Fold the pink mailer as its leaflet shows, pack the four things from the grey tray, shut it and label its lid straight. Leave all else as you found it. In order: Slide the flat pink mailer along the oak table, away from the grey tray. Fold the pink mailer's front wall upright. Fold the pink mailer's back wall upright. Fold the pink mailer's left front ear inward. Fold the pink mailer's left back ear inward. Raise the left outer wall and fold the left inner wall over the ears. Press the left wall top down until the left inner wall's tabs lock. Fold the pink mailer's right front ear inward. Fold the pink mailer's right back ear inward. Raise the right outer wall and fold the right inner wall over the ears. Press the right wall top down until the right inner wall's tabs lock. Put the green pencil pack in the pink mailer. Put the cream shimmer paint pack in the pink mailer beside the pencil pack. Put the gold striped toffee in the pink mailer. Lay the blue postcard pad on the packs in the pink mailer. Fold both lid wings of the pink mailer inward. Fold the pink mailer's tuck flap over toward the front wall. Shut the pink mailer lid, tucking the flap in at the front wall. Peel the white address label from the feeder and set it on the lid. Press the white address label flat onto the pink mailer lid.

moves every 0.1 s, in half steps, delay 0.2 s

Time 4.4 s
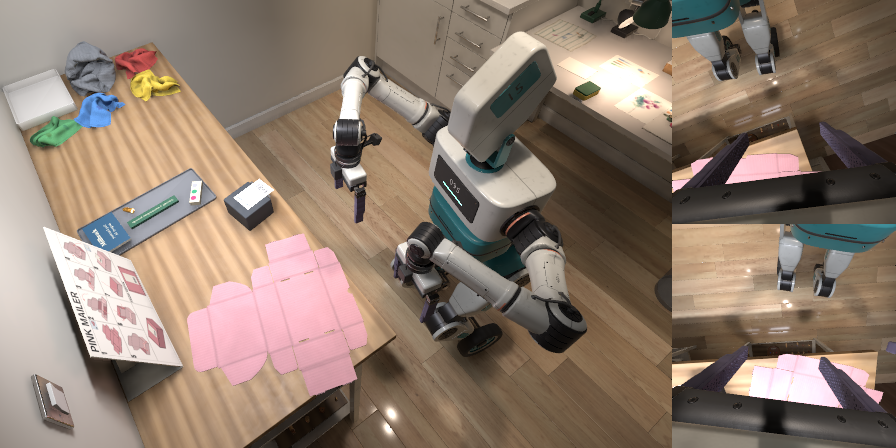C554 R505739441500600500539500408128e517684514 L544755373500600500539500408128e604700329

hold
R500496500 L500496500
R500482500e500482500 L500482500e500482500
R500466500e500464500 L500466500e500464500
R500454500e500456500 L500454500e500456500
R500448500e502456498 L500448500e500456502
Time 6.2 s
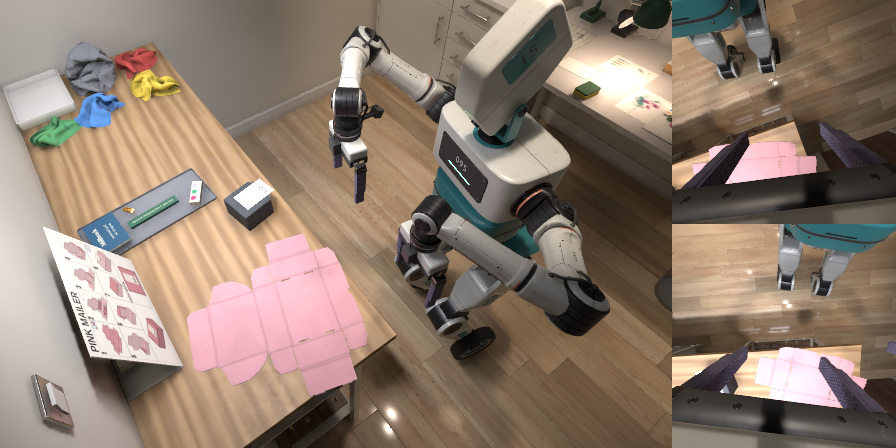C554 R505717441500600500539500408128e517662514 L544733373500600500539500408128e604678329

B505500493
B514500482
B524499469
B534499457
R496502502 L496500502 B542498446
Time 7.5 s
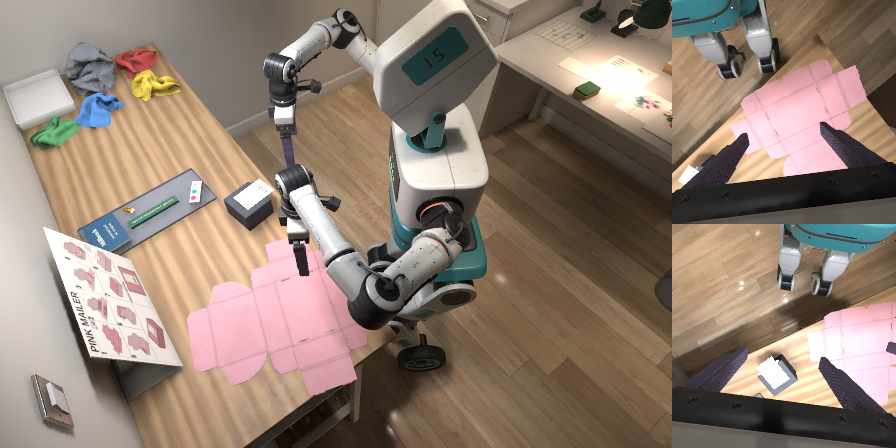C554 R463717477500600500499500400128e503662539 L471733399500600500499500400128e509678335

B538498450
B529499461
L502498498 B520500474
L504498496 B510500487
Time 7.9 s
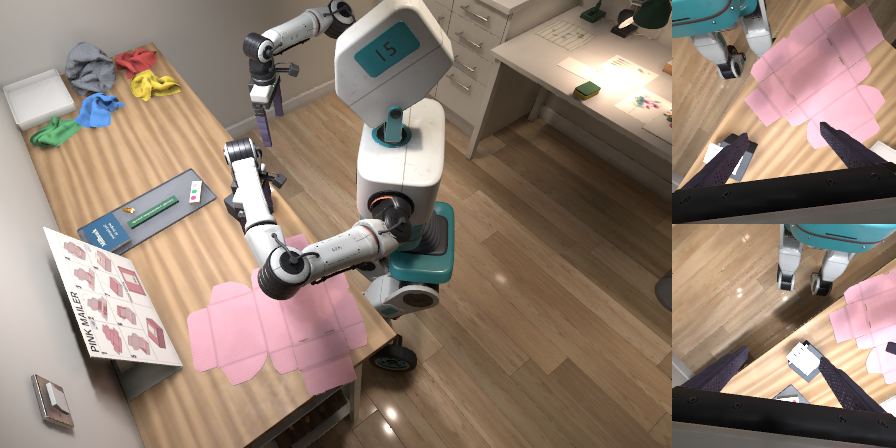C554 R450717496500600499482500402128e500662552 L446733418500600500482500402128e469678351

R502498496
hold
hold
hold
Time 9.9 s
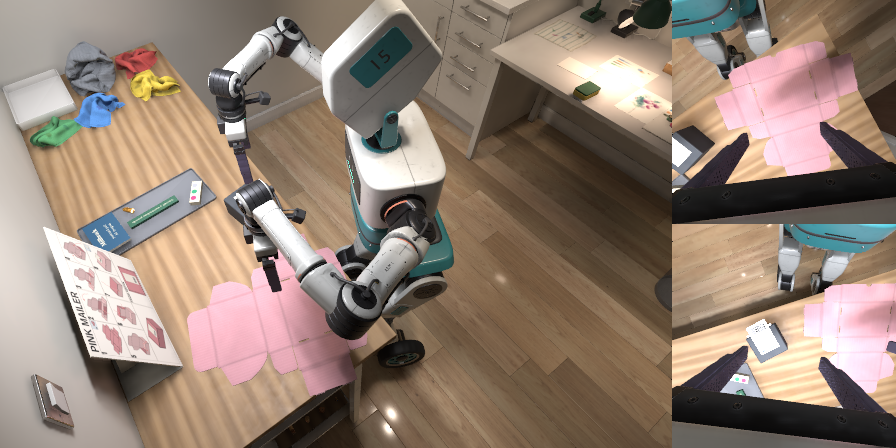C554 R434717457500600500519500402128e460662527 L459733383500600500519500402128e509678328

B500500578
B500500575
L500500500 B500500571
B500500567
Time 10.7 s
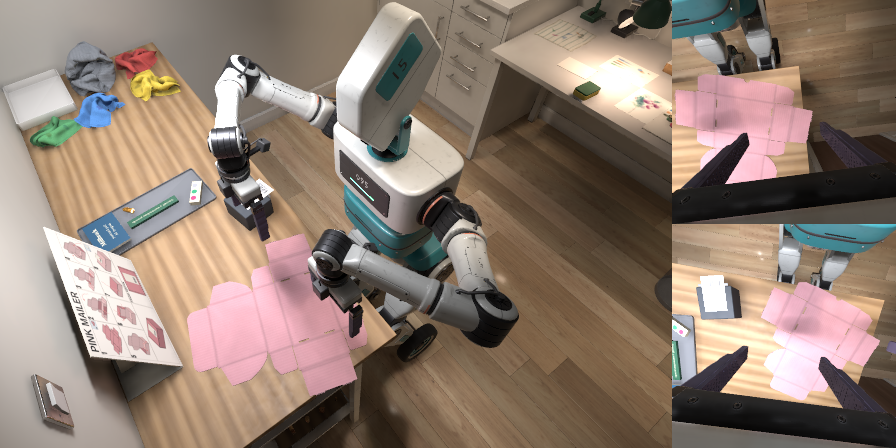C554 R443717408500600500560500420128e436662482 L498733353500600500560500420128e567678325

L498500500 B500500530
R498500502 B500500521
B500500511
R498500502 L498500502
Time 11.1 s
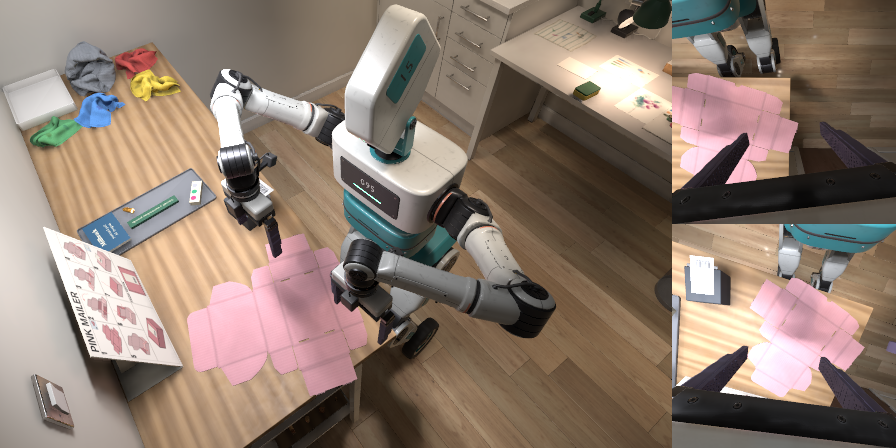C554 R450717396500600500570500428128e434662469 L511733348500600500570500428128e582678329

hold
hold
hold
R524542493488538503460 L511518521520476499500
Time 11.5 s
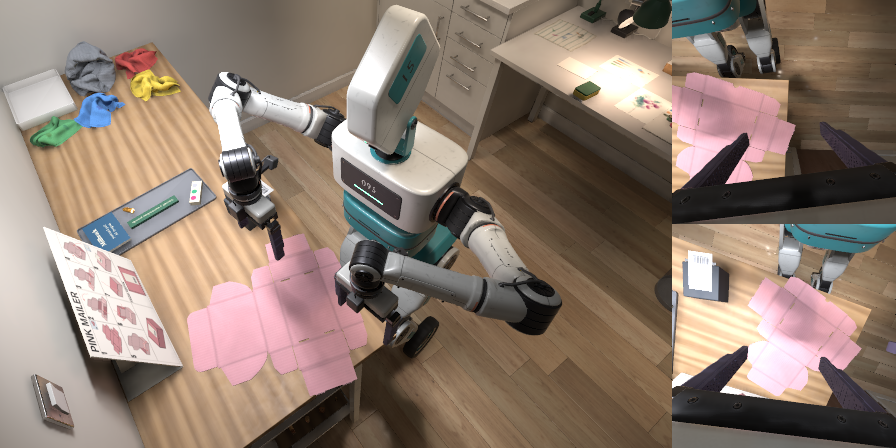C554 R450717395500600500571500430128e433662467 L512733348500600500571500430128e584678330

R547582487476576505460 L521536543542454496500
R557594487472586506460e507484520 L523542551550448495500
R557590485472584504500e526470500 L521540549548448495500
R551586487474580504460e543458479 L521538547544450495500
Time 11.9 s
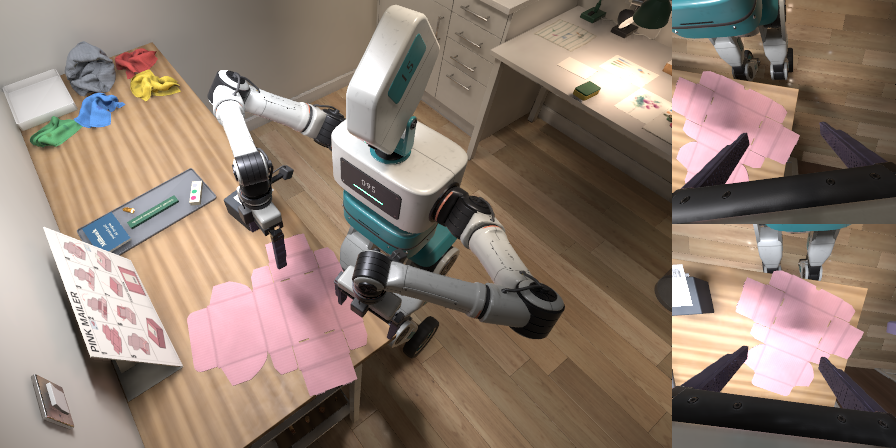C554 R454724394498600494556496417128e432662470 L514735351500599510579506439128e587682329

R547584487474578504460e558456457 L521536543542454496500
R541582488474576504460e568460438 L520534541542456496500
R535582488476572503460e578470421 L518534541540456498500
R529584488476572501460e589484409 L518534541540456498500
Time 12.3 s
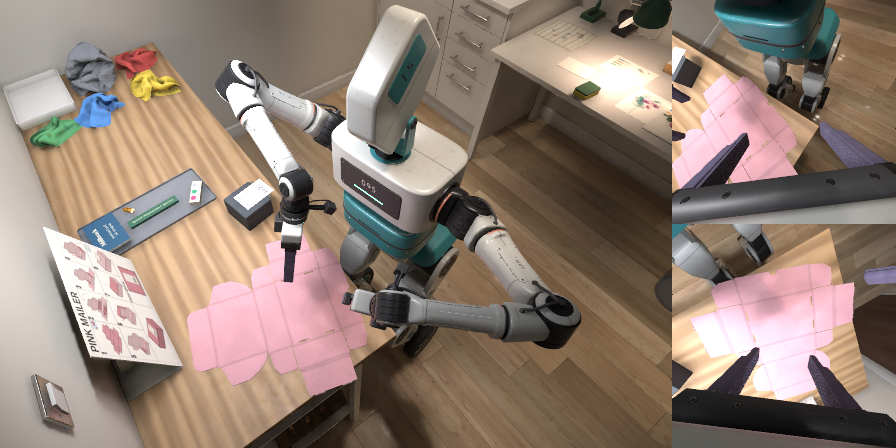C554 R467746391483596478491476403088e442654465 L519745363491588546597518483128e600693328

R521588491476576501460 L521534543540456496500
R511592489474578504460 L521536543542454496500
R501586490476570503460e558550404 L521538545544452495500
R496572492480560503460e506572424 L523540547546448495500
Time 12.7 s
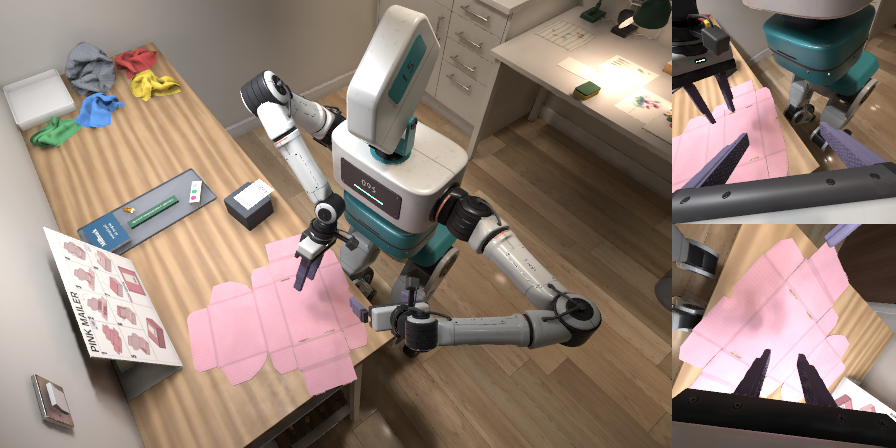C554 R473765389467591475444460428048e461650446 L523753372474571565596515522128e616703333

R494546496486538501470e483558455 L514528535534462496500
R498518500494516500500e489524485 L505510514514486499500
L500502502
hold
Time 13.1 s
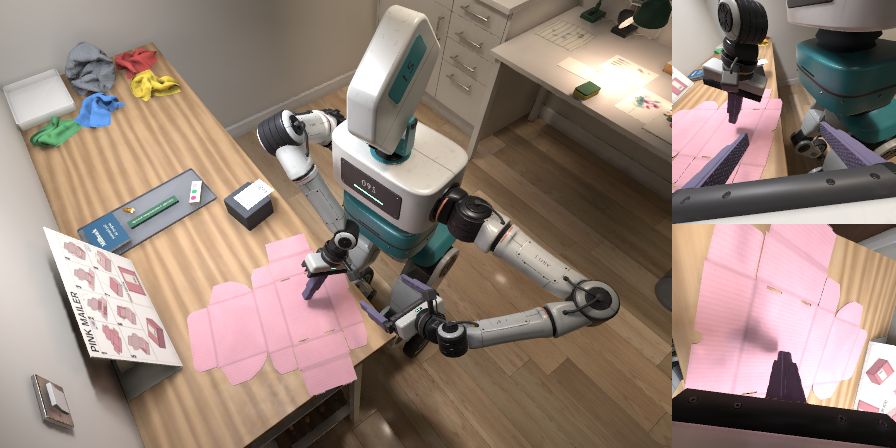C554 R473780387455587480421450464000e467662429 L527760381451551571583500556128e632710346

hold
hold
R498522500e487522489
R498542500e477546477
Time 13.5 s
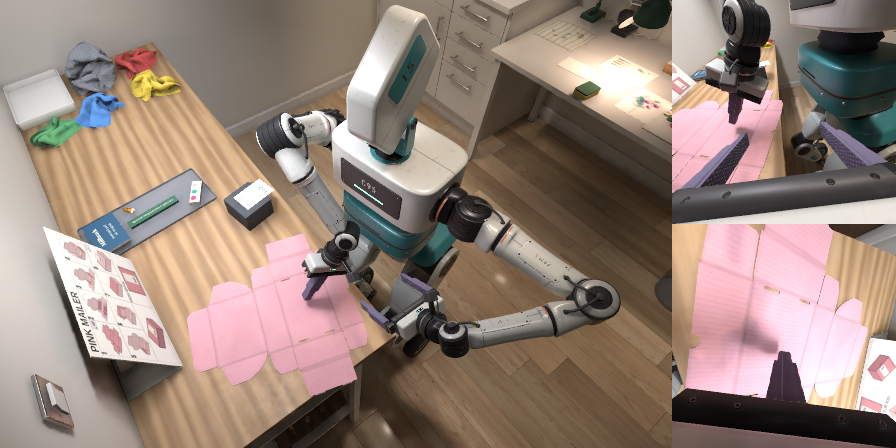C554 R473780387454587480421450466000e467663429 L527761381451550571582500557128e633710346

R498538500e477542481 L500500500
R500520500e483526491
R500506500e490510499
hold
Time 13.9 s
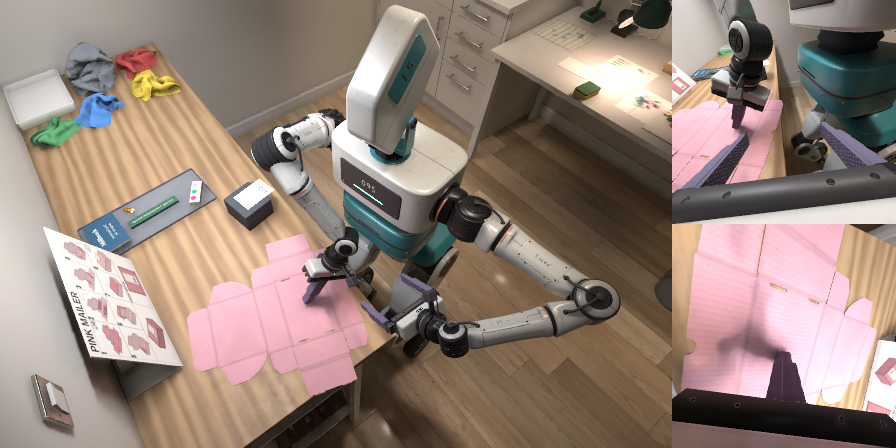C554 R472787387454587480421450465000e463670425 L527760381451550571583500556128e632710346

R500504500
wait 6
Le502494502
hold
Le500494498
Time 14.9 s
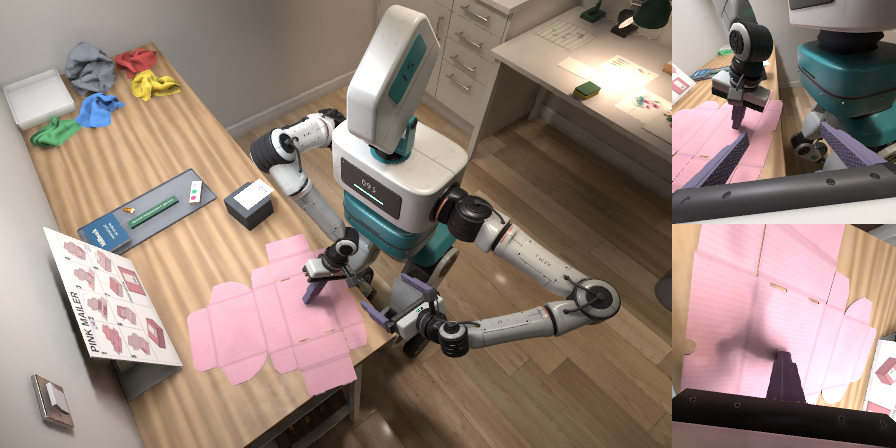C554 R472787387454587480421450466000e462671425 L527760381451550571583500556128e633710346

hold
Le502498500
Le502498502
Le502500502
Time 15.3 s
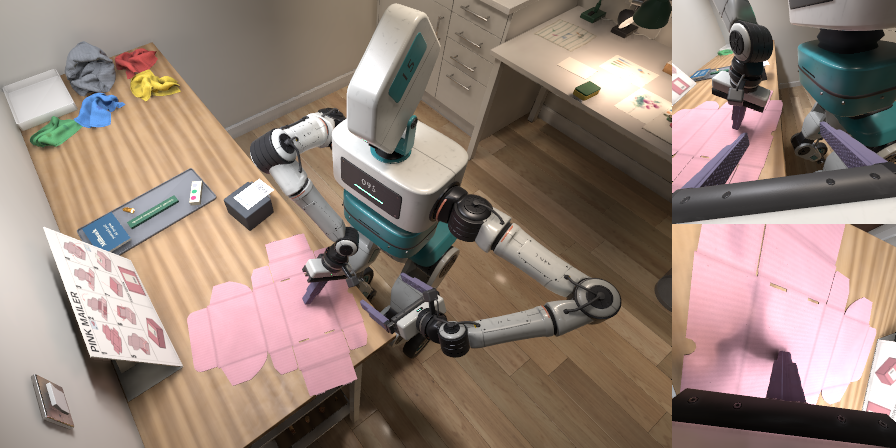C554 R472787387454587480421450466000e462671425 L527760381451550571583500556128e632709346

Le502498502
Le502500500
Le502500500
Le502500500
Le502496502
Le500498500
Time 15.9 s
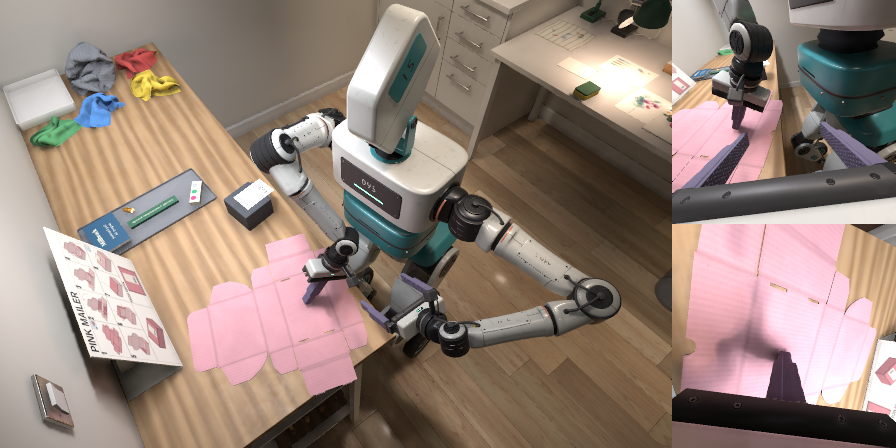C554 R472787387454586480421450466000e462671425 L527760381451550571583500556128e632709346

Le500498500
Le502500500
Le502498502
Le502498500
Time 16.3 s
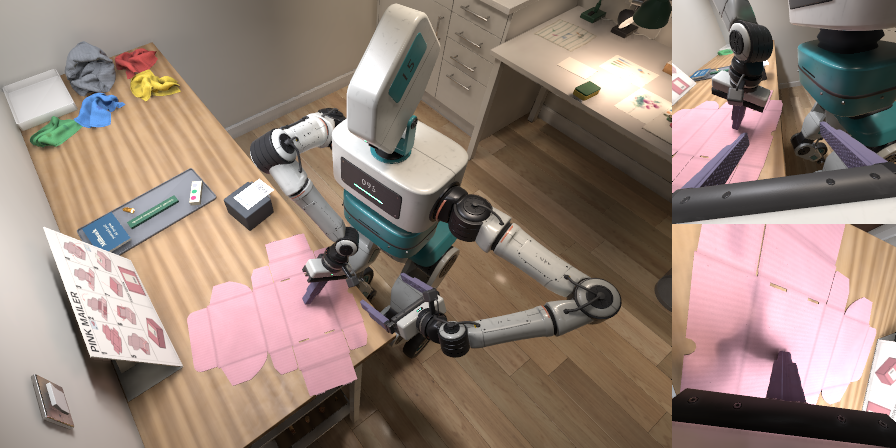C554 R472787387454587480421450466000e462671425 L527760382451550571583500556128e632709346

Le500498500
R506506502502498498500e500502500 L504512508496500506460e490434495
R516508507504494494500e484512505 L514534525489500517460
R533510514505490490500e470520506 L523554545479502525460
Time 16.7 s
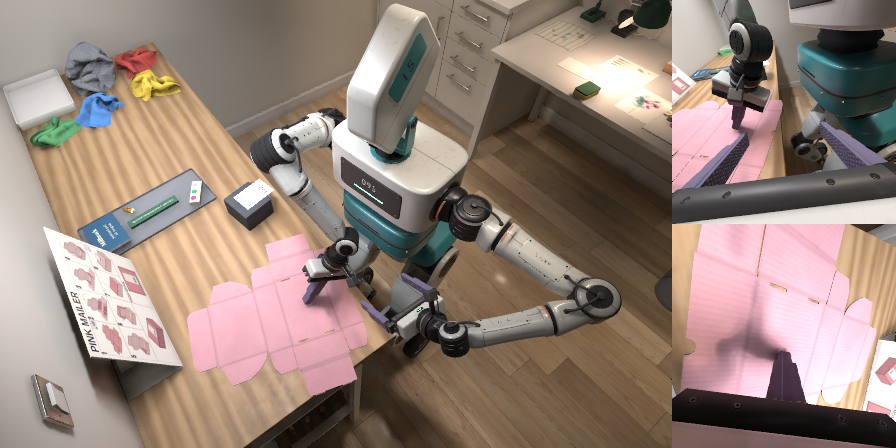C554 R472787387454587480421450466000e462671425 L527760382451550571583500556128e632709346

R549510523509484483500e466520508 L528572560472504534500
R560512527513480479500 L530592574466506538460
R564512528513480479500 L529606580462506542475
R566512530513480479500 L523610579460506542500
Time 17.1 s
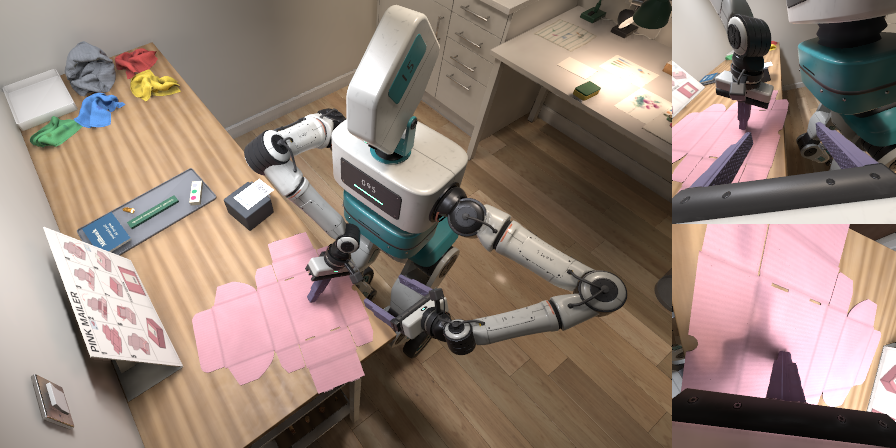C554 R477787389460589480421455459000e458673426 L528763383444547568580509559103e635704348

R564512530513480479500 L510602568464504538500
R556512527511480481500 L490574543474502530500
R545510521509486485500 L475558525479502525500
R531510516507492490500 L481544519485502519500
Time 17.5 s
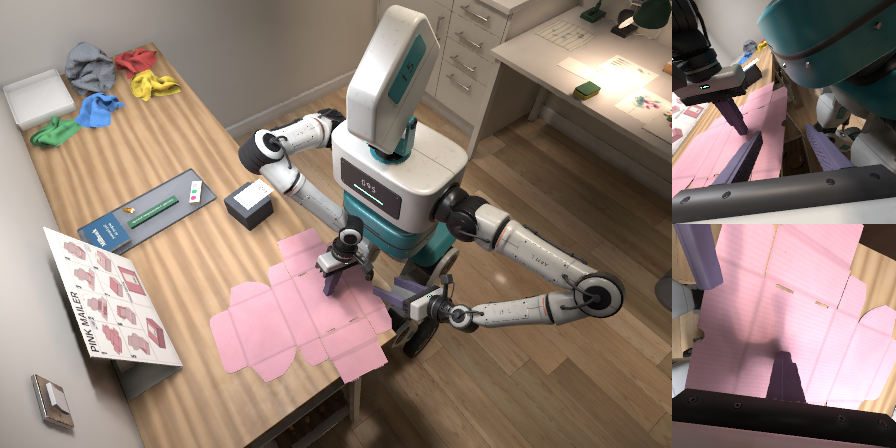C554 R489787394474595482423469445000e454674428 L530782397433545559574542552078e632704346

L492520508
hold
R506508506502498498500 L502500500
hold
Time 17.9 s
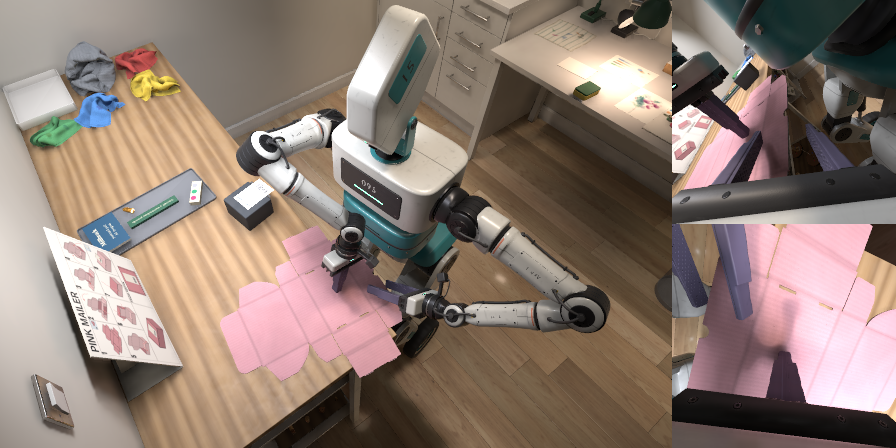C554 R495788397482597485425476439000e453676428 L526791401427541555568557546078e631716345

hold
L487498487500506502500
L474498473500512502500
L472500468500514500500
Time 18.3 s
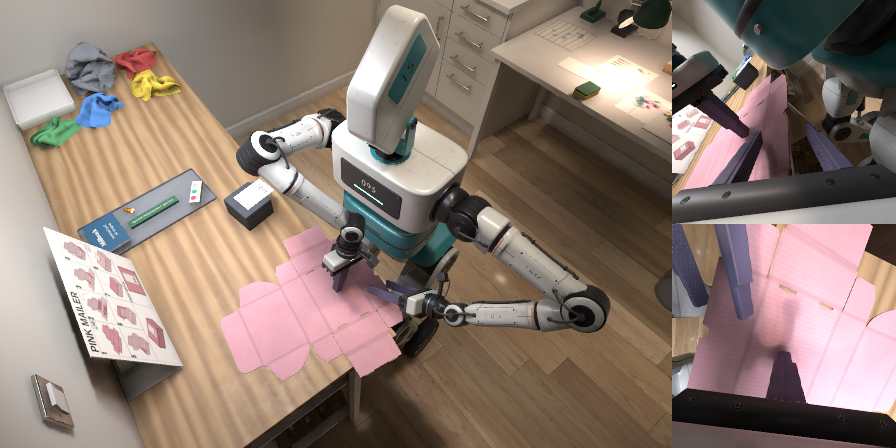C554 R495788397482597485425476439000e453676428 L526791401428541555568557546078e631716345

L476498469502512498482
L489490483506508492500
L504482500509502483462
L504474504511500477500
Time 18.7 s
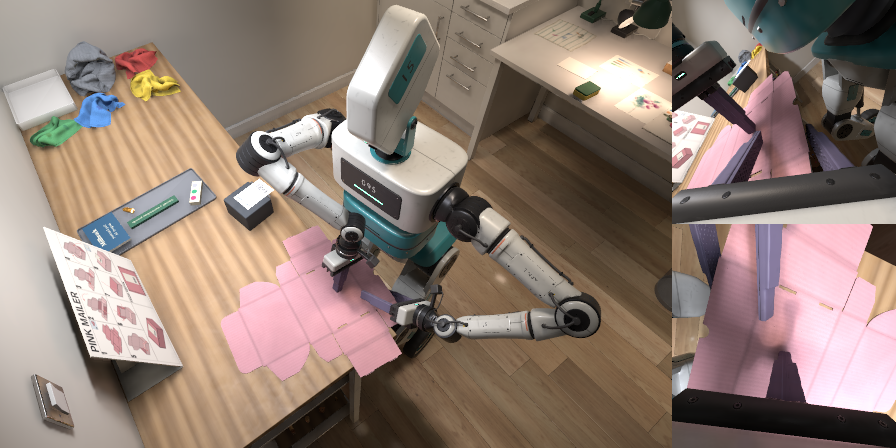C554 R495788397482597485425476439000e453676428 L521790394433541562572557540078e628721343

L496470500512500473473
L490470499514498471500
L488476497518498469492
L477476491520500465500
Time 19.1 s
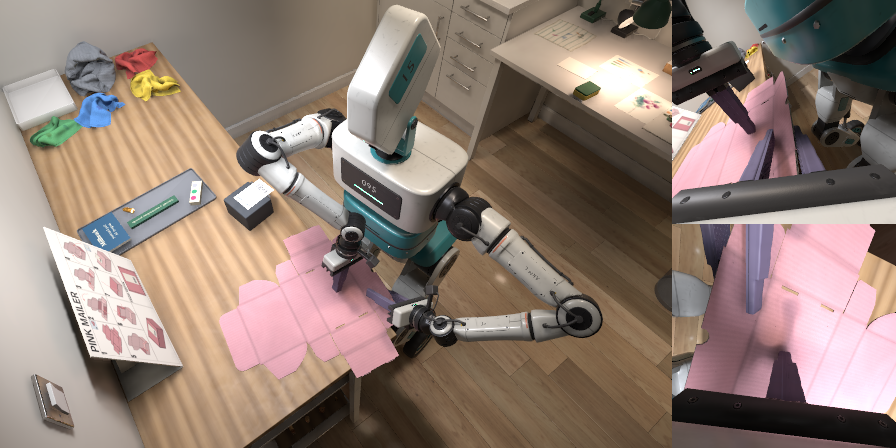C554 R495788397481597485425476439000e453675428 L522785394441546567580542542028e628719342

L471480486520500461480
L479488489512498473500
L496496498
hold
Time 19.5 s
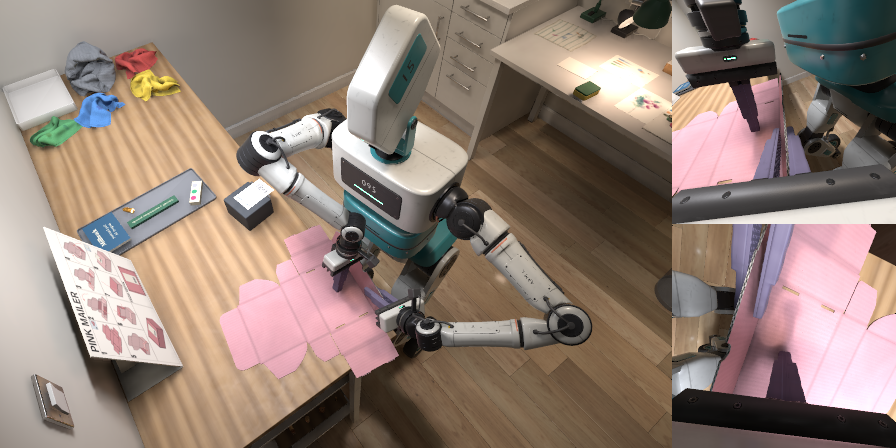C554 R496788397482597485425476438000e453676428 L518781392453550573587514547004e621725339

R498498502500500498540
R484454495496500492540
R467406488487502487540e443442589 L500498498502498500500
R465396486472502472540e422444633 L500498500506500500500
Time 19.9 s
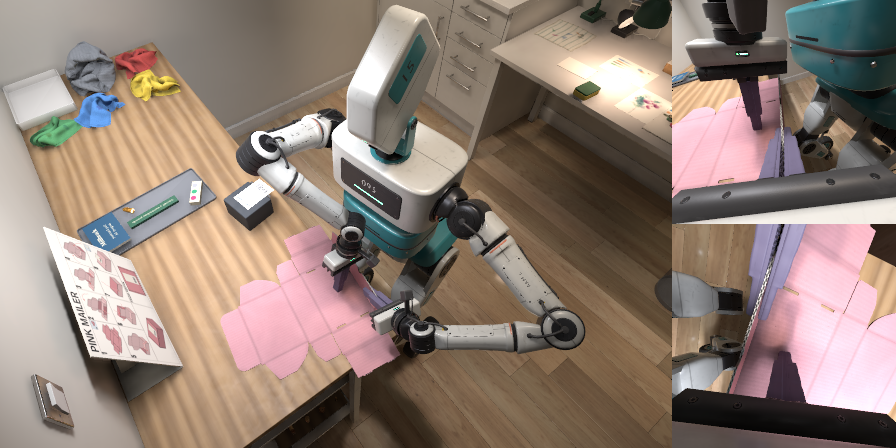C554 R496788397483597485425477438000e452676429 L517780392456551574588509546003e619727338

R471412486459502458540e399482662 L500496500506500502500
R469422484453504453500 L500492500508498504500
R457430481453504455500 L500486498512498505500
R449436477455504457500 L500484496514498505500
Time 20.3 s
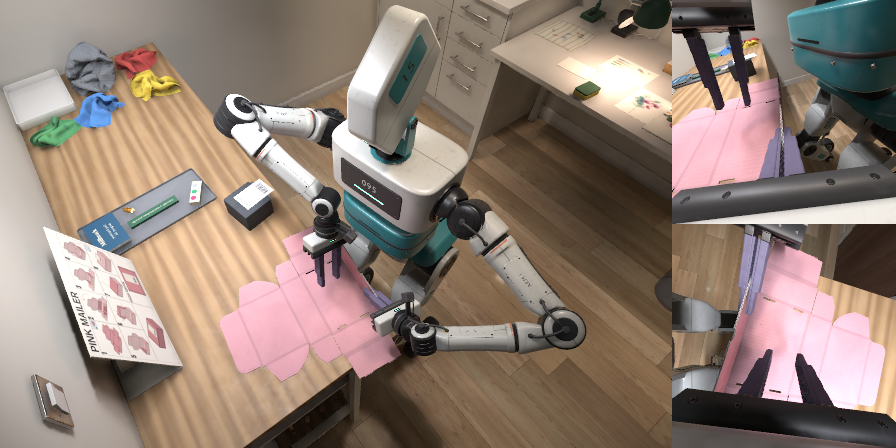C554 R489768394502594466420482443050e435667455 L517780392455549575588509547003e620726338

R443442483459504454500 L500484496514496507500
R442452509467506454500 L498482494516492507500
R444462533473508451500e509618658 L494482492516488507500
R440472542491510450500e521610623 L492482492516486507500
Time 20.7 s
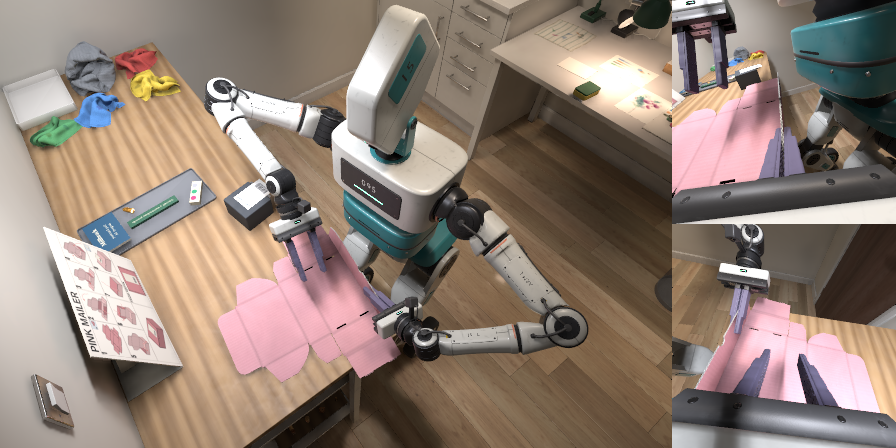C554 R479753390531572438414494450050e419684493 L517776391451540578587510549003e621726339

R430480540523508449500e515560557 L490482495515484509500
R428480534545502445500e498514500 L490486493514482507500
R422474533556502439500e486494463 L488488493512482507500
R414472531562502434500e479490443 L486492497510482505500
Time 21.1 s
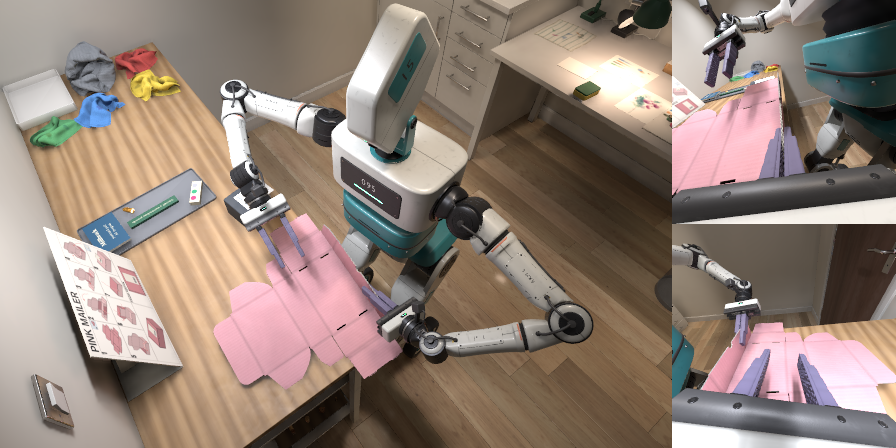C554 R465747398549554432413525457050e422704518 L515772389441528576581509559003e624724341

R409472523560502434500e475490423 L488496499506486504500
R411478515556502439500 L492496500504492500500
R424508506557502441500 L494500500502494500500
R448550499560500436500
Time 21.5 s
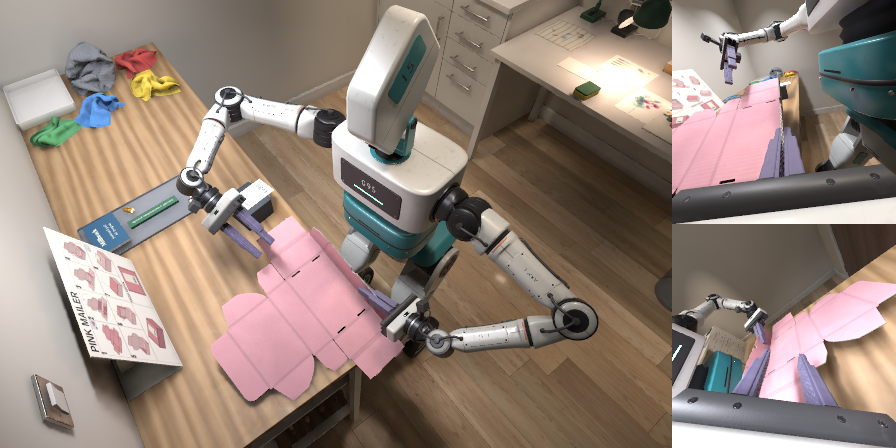C554 R446741404574549454438576481050e418703507 L513770388431521569572509569003e627722342

R478586493553500447500
R511612487534500468500
R525594488517500485500
R516546493
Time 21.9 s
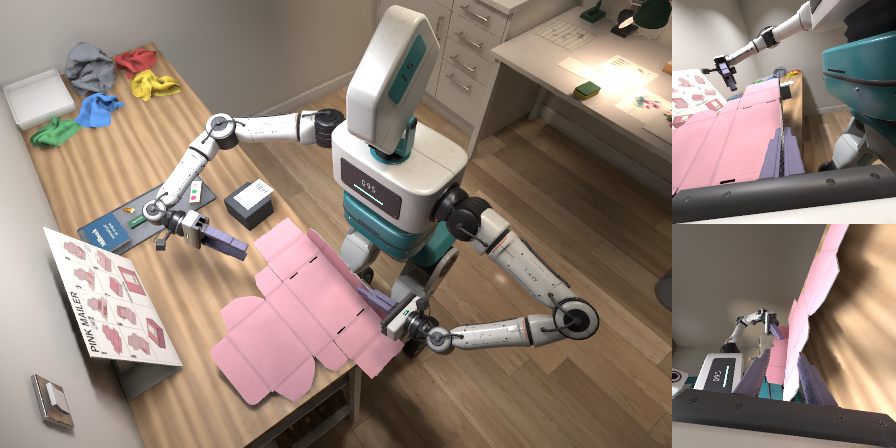C554 R433750405591527468477596518050e415711484 L512770388429521567570509571003e627722342

R504510498
hold
hold
R536506466e501492486
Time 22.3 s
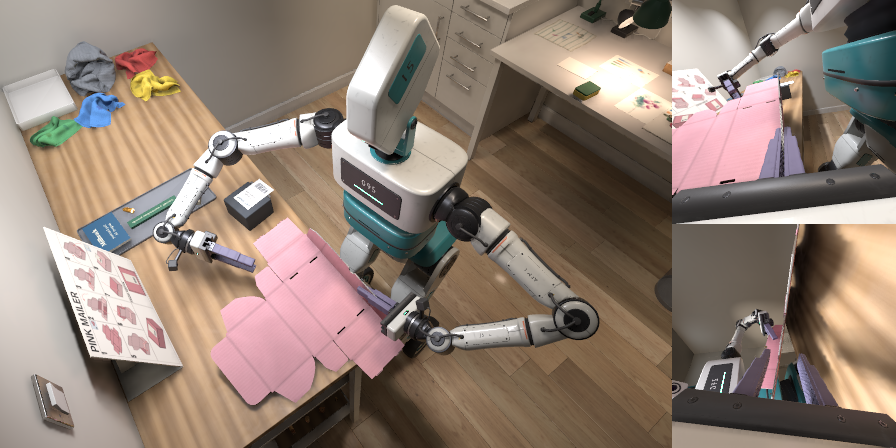C554 R437762403593523470484596525050e416719479 L512770388429521568570509571003e627722342

R570514434502498502500
R586524423502498504500
R582532425500500502470 L500500500
R572530436
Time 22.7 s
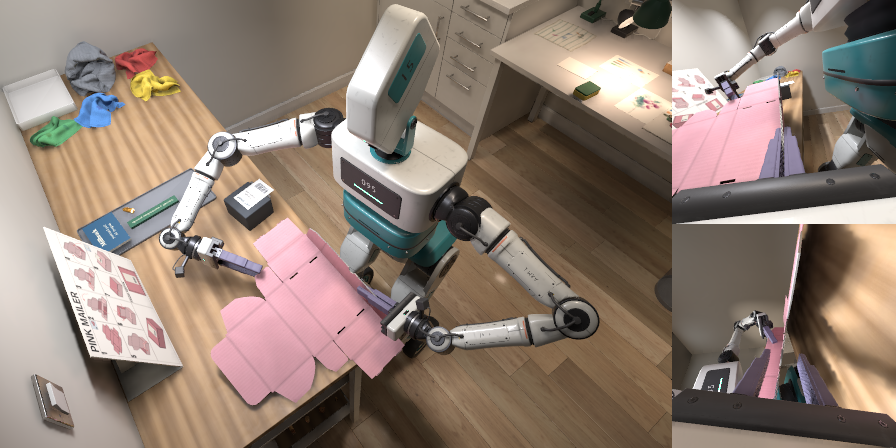C554 R444763396593524471483595525050e416718475 L512770388429522567570509571003e627721342

R557526447500502500460
R532514470500502502460
R509506489500500502460
R500502500500500500473
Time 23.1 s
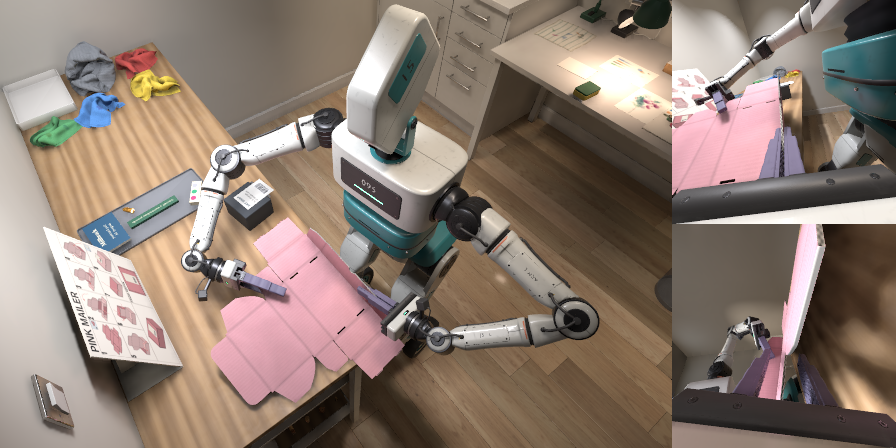C554 R459769383593525472482595526050e419722466 L512770388429521568570509571003e627722342

R500500500
hold
hold
hold
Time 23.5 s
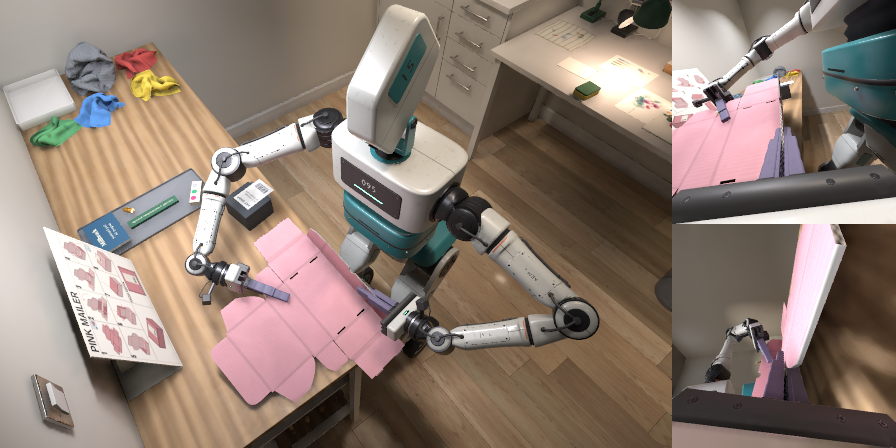C554 R461770381592525471482595526003e419722466 L512770388429522568570509570003e627721342

R498502500498500502500
R498502498488496509500 L496502498502500498500
R494504494477492517500e500486496 L492504494502500496500
R487508489464488528500 L485508489498500494500
R481514483452484535500 L477514483495500490500
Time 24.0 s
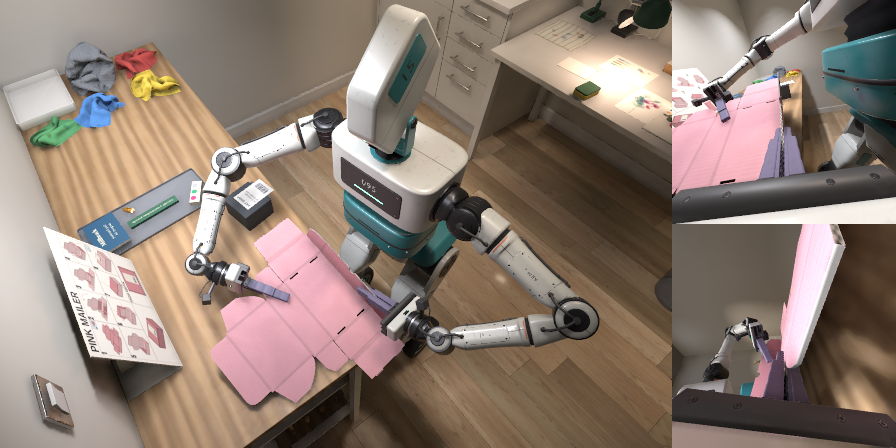C554 R461770381592526472479595522003e419722466 L512770388430522568571509570003e627722342

R470520472440482542500 L462516474493498486500
R460526462434482544500 L452520465493498486500
R449528455432484544500 L439520455491496486500
R443528451430486544500 L433520450491496484500
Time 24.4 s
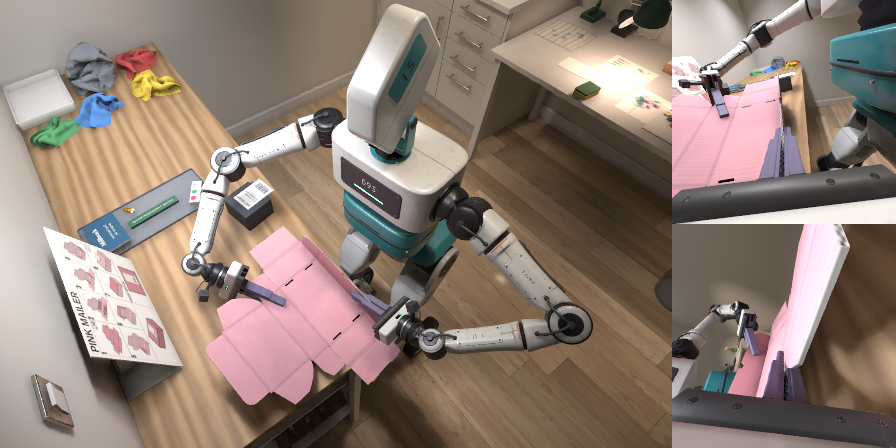C554 R457773377588538471456589486003e419721463 L507773385432531567571506570003e623725340

R441528449430488544500 L429518448493494486500
R443526451434490542500e506518500 L431516450495494488500
R449522457440494540500 L437512454495494490500
R456516463448496535500 L446508459498494492500
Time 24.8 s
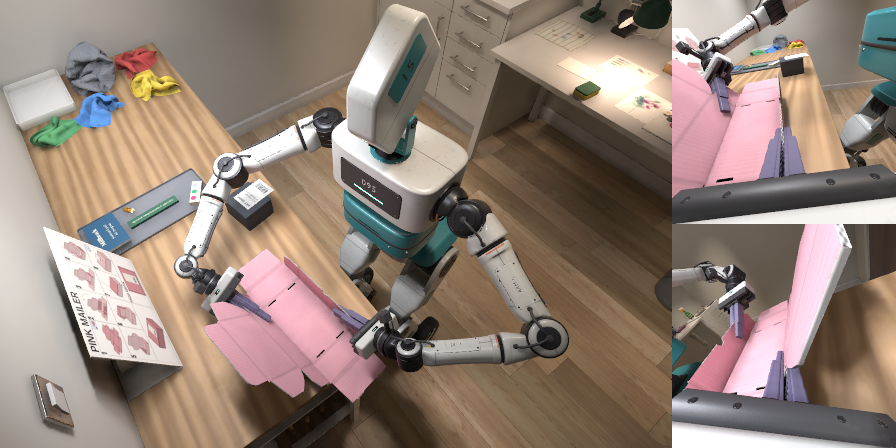C554 R445779366577548458437552443003e421724461 L493778374436543563571503570003e610733335

R470510474461496526500 L462506470
R483504485475498518500 L477504481502494500500
R494502494486498509500 L490500493
hold
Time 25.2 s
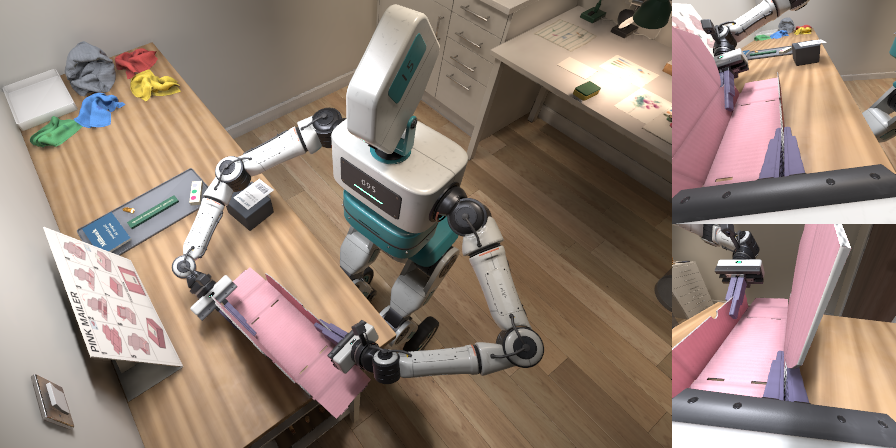C554 R436783358567548443431511428003e422728461 L481780365438550560570500572003e598736331

L500498498502498502500
R500500502498500498500 L500498498
hold
L498498498502498502540
